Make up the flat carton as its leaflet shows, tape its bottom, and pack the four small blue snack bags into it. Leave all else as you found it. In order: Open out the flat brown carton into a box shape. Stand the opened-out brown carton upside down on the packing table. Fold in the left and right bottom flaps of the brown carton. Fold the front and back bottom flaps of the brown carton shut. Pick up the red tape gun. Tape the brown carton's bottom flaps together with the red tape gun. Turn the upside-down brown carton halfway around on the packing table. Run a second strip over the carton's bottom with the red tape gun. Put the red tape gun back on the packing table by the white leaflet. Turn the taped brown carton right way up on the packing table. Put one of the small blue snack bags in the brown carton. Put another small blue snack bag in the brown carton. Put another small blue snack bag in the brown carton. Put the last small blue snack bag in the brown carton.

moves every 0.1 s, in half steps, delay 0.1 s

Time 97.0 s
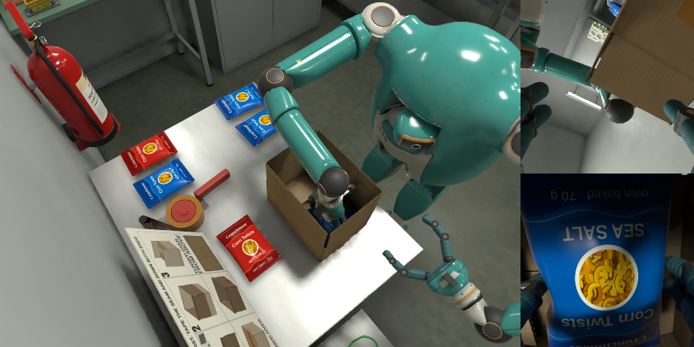C559 R535736350506600504559500419105t500438646i512560647m488560647e501663414 L578701319441500581427544447106t500562645i512439647m488439647e666651280

hold
hold
hold
R502476499e499480498
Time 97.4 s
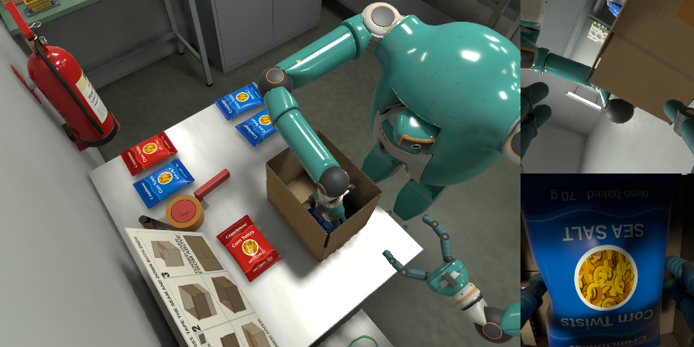C559 R535736350506600504559500419105t500438646i512560647m488560647e501663414 L578701319441500581427544447106t500562645i512439647m488439647e666651280

R503436501502500499500e496456501
R501404502
R502398503502500499500
R502392503
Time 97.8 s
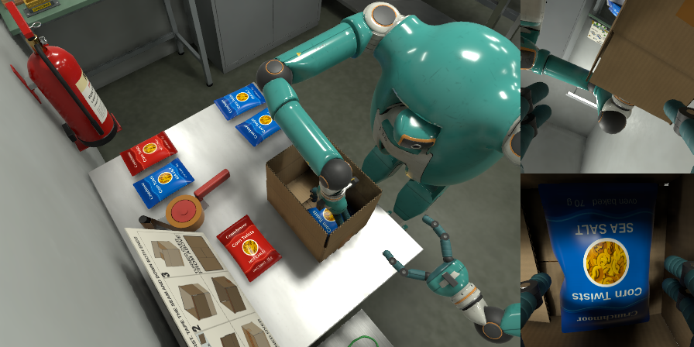C559 R536721351506600504559500419105t500438646i512560647m488560647e500653415 L578701319441500581427544447106t500562645i512439647m488439647e666651280

R499386506500500500500
R495382511499500503500e500430514
R493384514498500504500e502428518
R482404538498500504500
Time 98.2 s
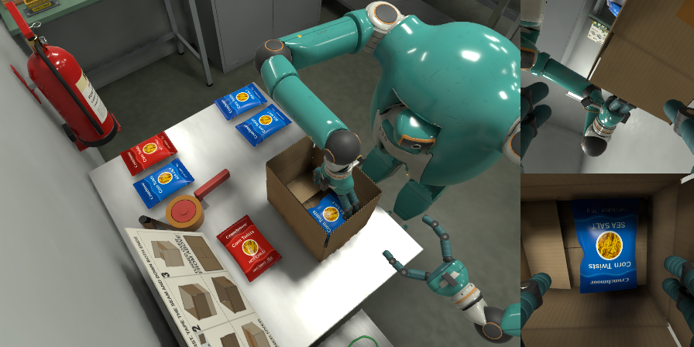C559 R535695352505600503559500419105t500438646i512560647m488560647e500638418 L577701319441500581427543447106t500562645i512439647m488439647e666651280

R465440578
R454464605500498500500
R450470613500498500500
R452476611499498503500e483486622
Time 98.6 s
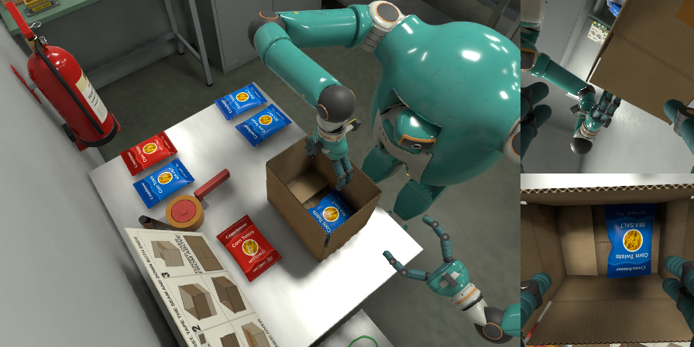C559 R528683370504600502559499420105t500438646i512560647m488561647e494634439 L577701319441500581427544447106t500562645i512439647m488439647e666651280

R453488613e491490628
R451498614e503496630
R449506615
R450510613501500502500
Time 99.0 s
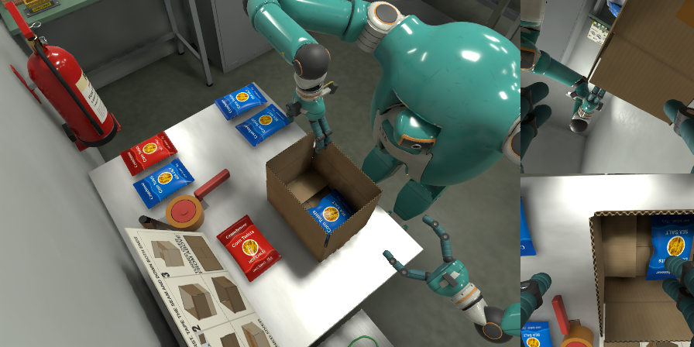C559 R517680395502600501560500420105t500438646i512560647m488561647e494632468 L578701319441500581427544447106t500562645i512439647m488439647e667651280

R453518610501498502500
R454530605
R457546598499500503500
R459558594
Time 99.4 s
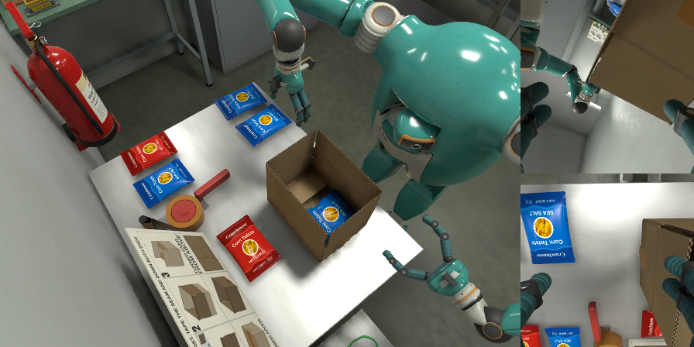C559 R507686418501600501560500420105t500438646i512560647m488561647e505633495 L578701319441500581427544447106t500562645i512439647m488439647e666651280

R459560594
R463562585500498500500
R470566570
R475572560
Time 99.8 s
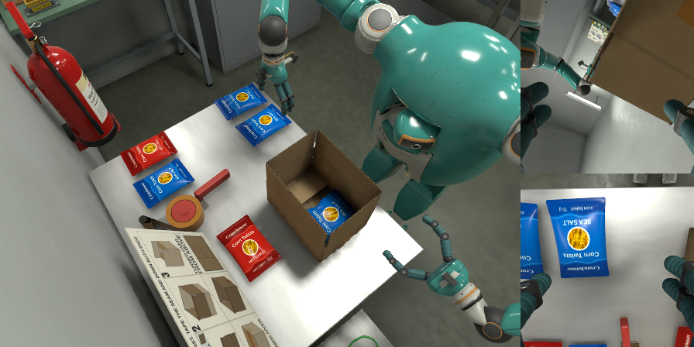C559 R499699438501600500561499421105t500438646i512560647m488561647e518631510 L578701319441500581427544447106t500562645i512439647m488439647e667651280

R474574555499500503500
R481556544
R493526522
hold
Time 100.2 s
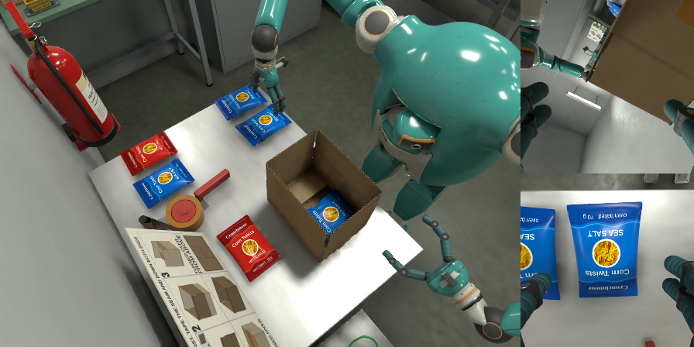C559 R494713448500600500561500421105t500438646i512560647m488561647e522630513 L577701319441500581427544447106t500562645i512439647m488439647e666651280

hold
hold
R493530493t500492500i500509500m500508500
R485562488t500490500i500511500m500510500
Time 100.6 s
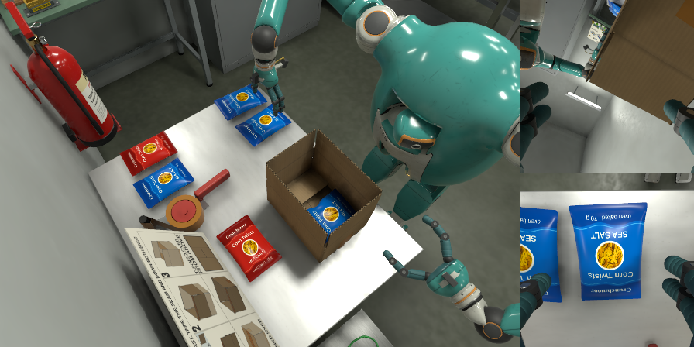C559 R494713448499600500561500421106t500438646i512560647m488561647e520631513 L578701319441500581427544447106t500562645i512439647m488439647e666651280

R484576487
R485572488500502500500
R491566489
R496558493e477526484
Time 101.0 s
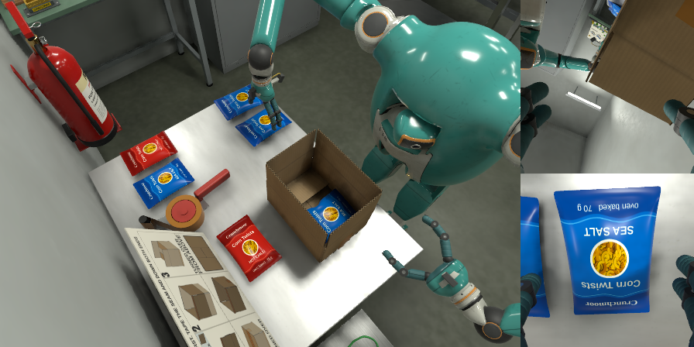C559 R491729446500600500560500420125t500428646i512571647m488571647e513639508 L577701319441500581427544447106t500562645i512439647m488439647e666651280

R496552498e482520483
R497544499
R503530501
hold
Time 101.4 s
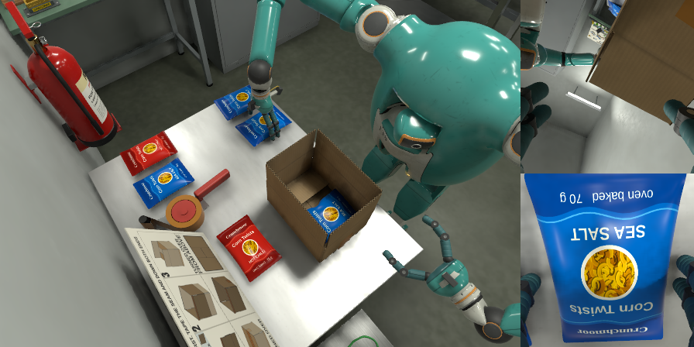C559 R490740445500600500560500420126t500428646i512571647m488571647e510643506 L578701319441500581427544447106t500562645i512439647m488439647e666651280

hold
hold
Rt500504500i500496500m500497500
Rt500512500i500489500m500489500
Rt500512500i500489500m500489500
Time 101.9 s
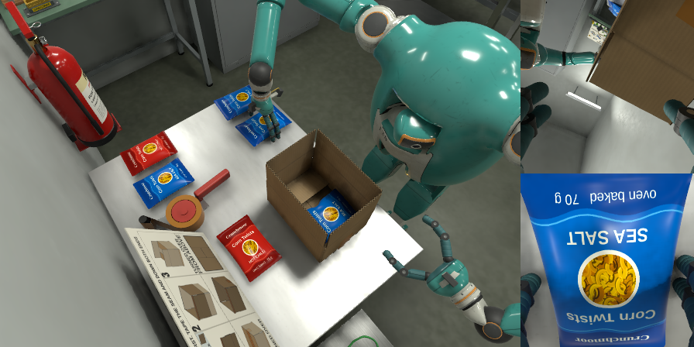C559 R490740445500600500560500420120t500431646i512568647m488568647e510643506 L578701319441500581427544447106t500562645i512439647m488439647e666651280

Rt500509499i500490499m500490499
Rt500506499i500490499m500490499
Rt500505500i500489500m500489500
Rt500506500i500495500m500495500
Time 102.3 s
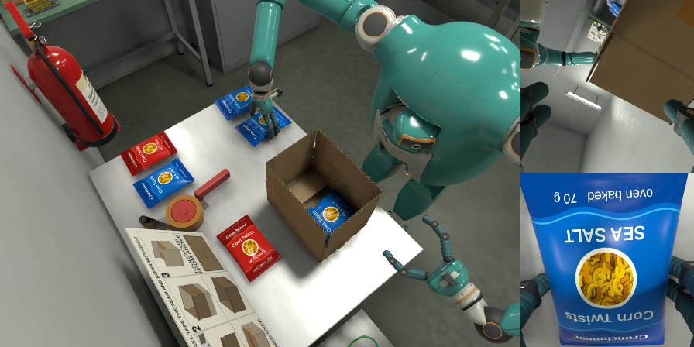C559 R490740445500600500560500420095t500443645i512554646m488554646e510643506 L578701319441500581427544447106t500562645i512439647m488439647e666651280

Rt500507500i500494500m500494500
Rt500508500i500495500m500495500
Rt500500501m500496500
Rt500500501i500495500m500496500
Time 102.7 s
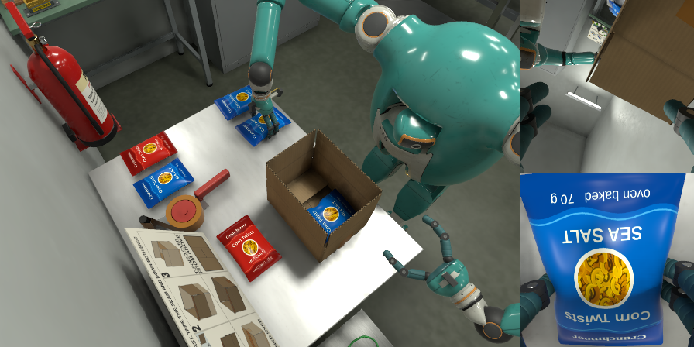C559 R490740445500600500560500420083t500449645i512549646m488549646e510643506 L578701319441500581427544447106t500562645i512439647m488439647e666651280

Rt500501500i500495500m500495500
Rt500503500
Rt500504500i500496500m500495500
R500496500t500504500i500496500
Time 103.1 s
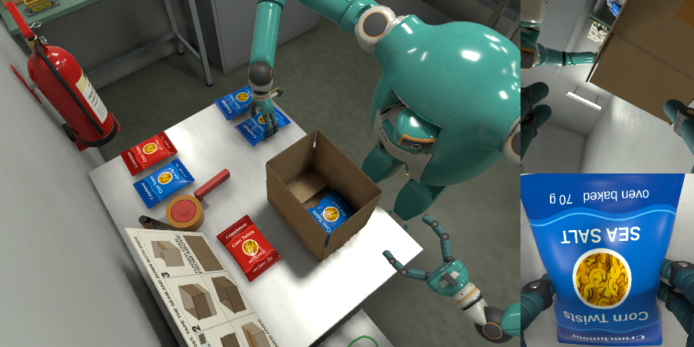C559 R490740445500600500560500420080t500448646i512545646m488545646e510643506 L578701319441500581427544447106t500562645i512439647m488439647e666651280

R498468501i500496500m500496500
R499438498t500504500i500496500m500496500
R503420493502500499500
R507412486
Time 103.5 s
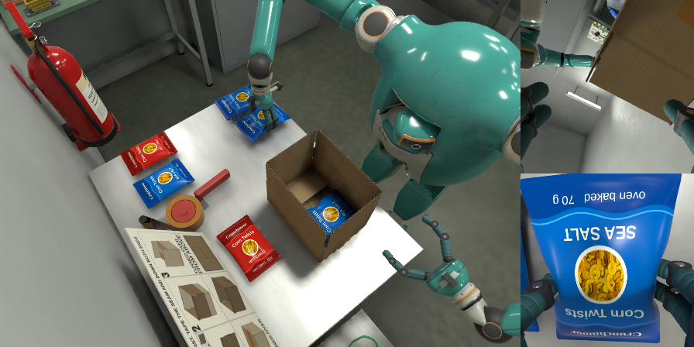C559 R490729445500600500560500420075t500450646i512543646m488542646e513638508 L578701319441500581427543447106t500562645i512439647m488439647e666651280

R510404472503500498500
R514396460502500496500t500502500
R520392453502500496500
R520396451504502495500
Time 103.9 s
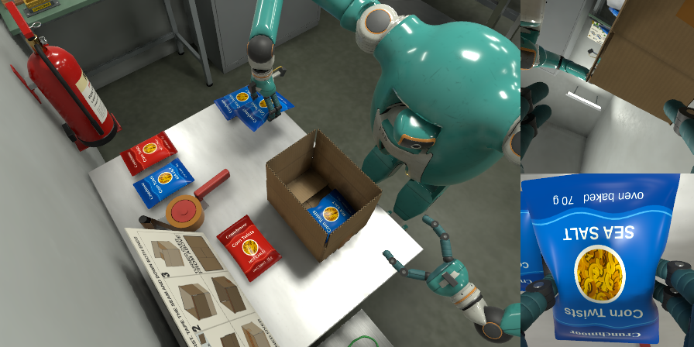C559 R494707437502600502560500420074t500450646i512542646m488542646e512634506 L577701319441500581427544447106t500562645i512439647m488439647e666651280

R525408436504502495500
R532420419504500495500e445502428
R537428408506500494500e442496409
R540434404506502494500
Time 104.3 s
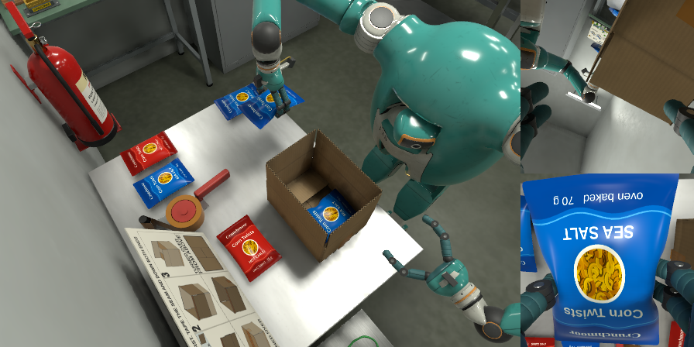C559 R500688420505600505560501420074t500451646i512542646m488542646e502634491 L577701319441500581427544447106t500562645i512439647m488439647e666651280

R541446399503502493500
R545456394503500493500
R545464391504500495500
R546474388504500495500e484490374
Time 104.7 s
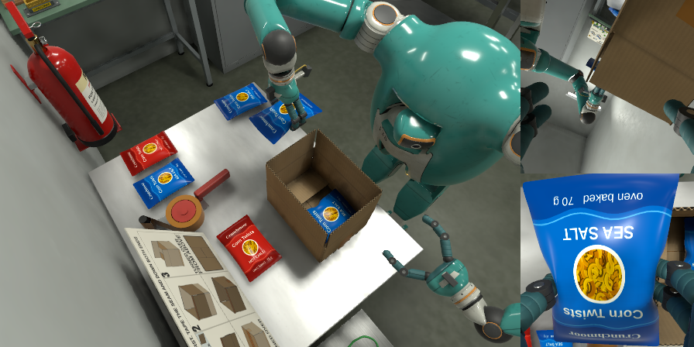C559 R510678397510599508559501420074t500451646i512542646m488542646e493633465 L577701319441500581427544447106t500562645i512439647m488439647e666651280

R545496394503500493500e495494384
R543518402
R539530407501502497500
R535538415501502497500
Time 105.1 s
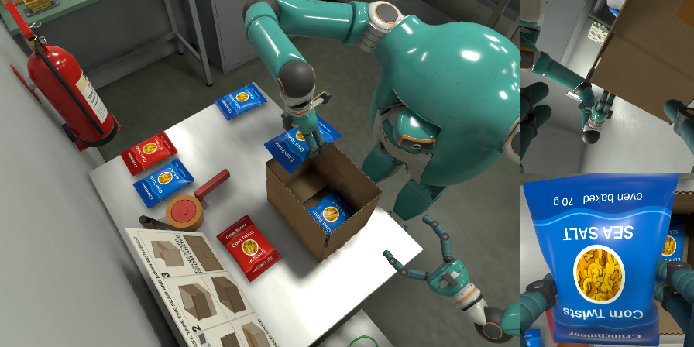C559 R519680375513599510559501419074t500451646i512542646m488542646e493634440 L578701319441500581427544447106t500562645i512439647m488439647e666651280

R521560448
R506584484
R500596500e492544503
R499596503
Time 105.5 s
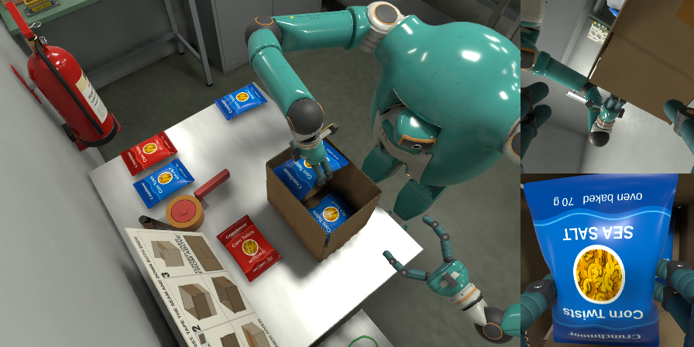C559 R522697368514598511559501419074t500451646i512542646m488542646e493642433 L577701319441500581427544447106t500562645i512439647m488439647e666651280

R500592500497500502500
R500590500496500505500
R501586502494500506500
R501584502493500507500
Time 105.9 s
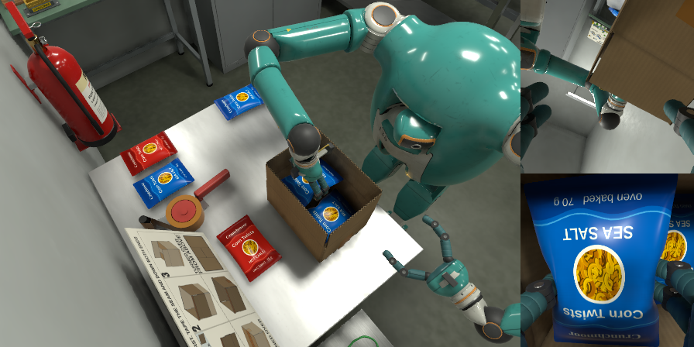C559 R522717368511599509559500419074t500451646i512542646m488542646e492653434 L578701319441500581427544447106t500562645i512439647m488439647e666651280

R500580500493500507500e501534502
R500574500494500506500
R503560501496500505500
R503548501498500504500
